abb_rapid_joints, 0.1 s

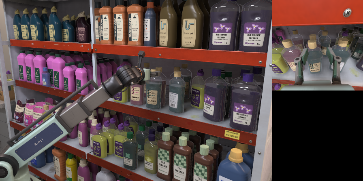R joints 50 126 88 88 63 -66 -47, 611 -375 1304, 99 9 -10, 9 -100 0, 58. Torso joints 467. Base. Camera -413 -1030 1530, 78 57 -25, 59 -81 0
MoveAbsJ [49.6,125.6,88.2,88.2,62.6,-65.9,-46.5], vmax, fine, tool0;
g_MoveTo 58.2;
Set_torso [467.2];
Set_base [0.0,0.0,0.0];

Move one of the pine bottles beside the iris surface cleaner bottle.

MoveAbsJ [47.3,123.7,78.6,78.6,67.4,-60.5,-50.3], vmax, fine, tool0;
Set_base [0.0,0.1,0.0];
